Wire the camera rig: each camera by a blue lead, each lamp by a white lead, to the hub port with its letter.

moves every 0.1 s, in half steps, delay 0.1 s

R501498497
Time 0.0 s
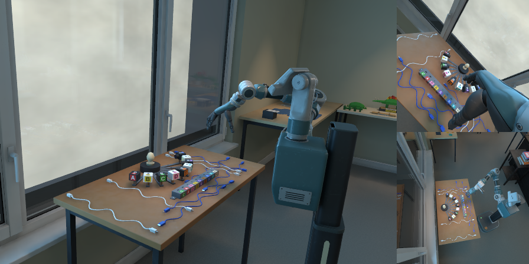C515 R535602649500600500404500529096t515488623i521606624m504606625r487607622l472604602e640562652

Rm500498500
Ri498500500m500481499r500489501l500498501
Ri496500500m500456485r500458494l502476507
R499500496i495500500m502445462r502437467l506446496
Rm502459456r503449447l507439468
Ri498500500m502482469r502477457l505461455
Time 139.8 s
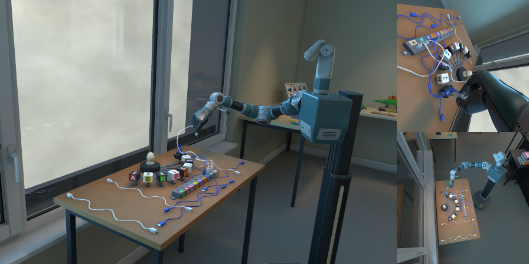C515 R507629731460588524453502412000t517537624i516558625m507545563r490543556l478542551e610606765

R466572410522498535500
R477584427515500524500
R487582454510500515500
R496566478t502515495i502485494
R502544493501498504500t502512496i502487495
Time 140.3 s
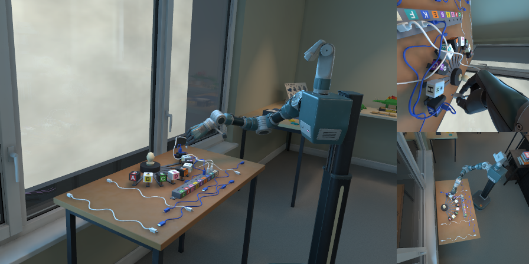C515 R497644714438569537453504412000t517537623i517559625m507545563r490543556l478542551e608620755

R503520497t501506498i500493498m500500499
hold
R503500497
Rt501507498
hold
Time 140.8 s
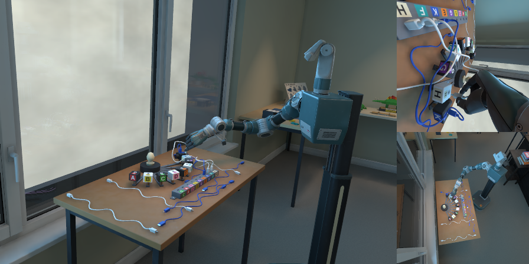C515 R497650713437568536453504412001t517536624i516559625m507545562r490543556l478542551e610623754

hold
hold
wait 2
R503502497496500501500
R505508496493500503500
R504508499
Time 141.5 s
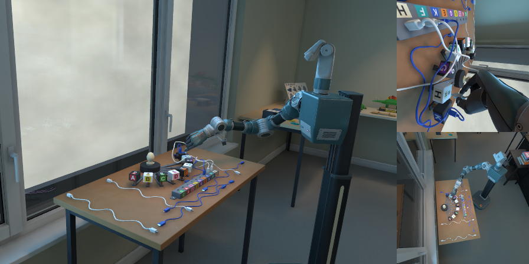C515 R497651713436568536454503411001t517536624i516559625m507545562r490543556l478542551e610623754

R499504498499500503500
R497504497
R499506496
R500504500
R502504499
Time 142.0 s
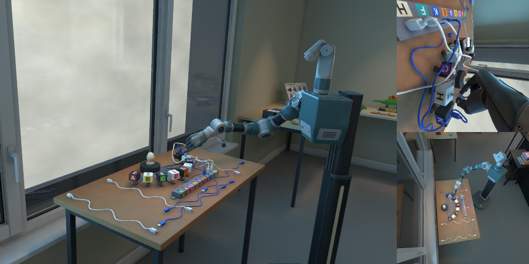C515 R496653713435568534454500411001t517536624i516559625m507545562r490543556l478542551e611624753

R504506499t501509497i501490497
R504506499t502512496i502488496m499500501
R504506500t502514496i502486495
Rt503515495i503484494
Rt502517494i503482493
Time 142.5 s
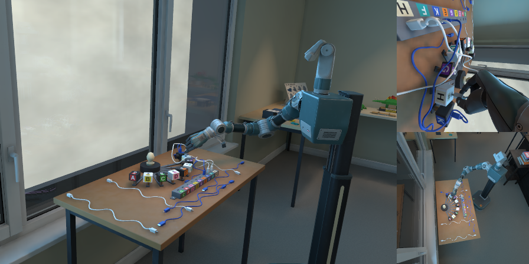C515 R497653713435568534454500411000t517537624i516559625m506545563r490543556l478542551e611624753

Rt503519493i504480492
Rt503522491i504477490
Rt504526488i505473487
R503508501499500496500t503526487i503471485
R503508503493500488500
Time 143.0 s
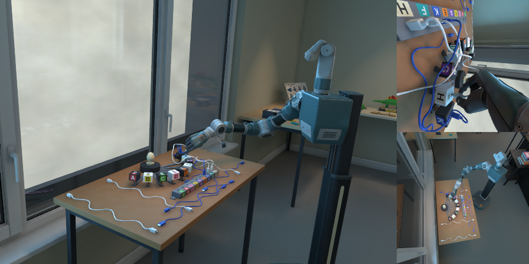C515 R497653713435568534454500411000t517538624i518559625m506545563r490543556l478542551e611624753

R501504502490500478500t505526488
R500504500488502473500
R500504500487502471500
R503506501485500471500
R503508501486500473500
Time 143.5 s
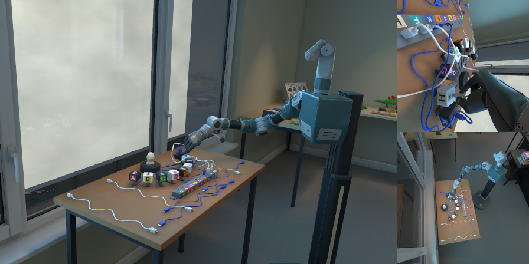C515 R496653713448581528453500412000t517538623i516559625m506545563r490543556l478542551e606620753

R504510500491500482500
R506514500
R506518500t502528487
R507520502
R503514503
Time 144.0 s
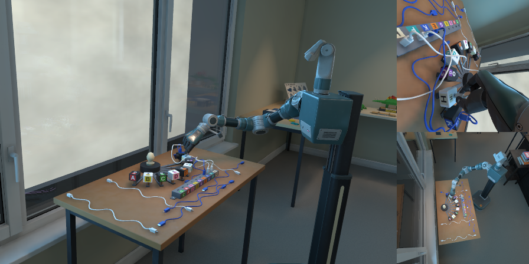C515 R497655713458588522453499412000t519538623i516558625m506545563r490543556l478542551e602619752

R501516504
R501516504
R506516504
R510514503
R511514502
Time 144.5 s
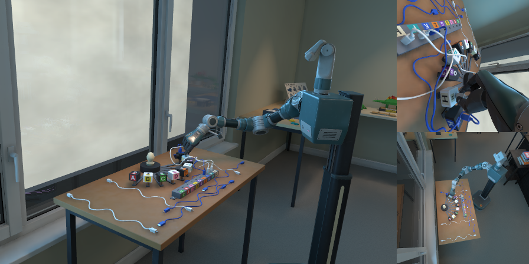C515 R496656714457588521453499412000t517538623i516559625m506545563r490543556l478542551e603619752

R508516499
R506516498
R504516499
R500516500
R501516502
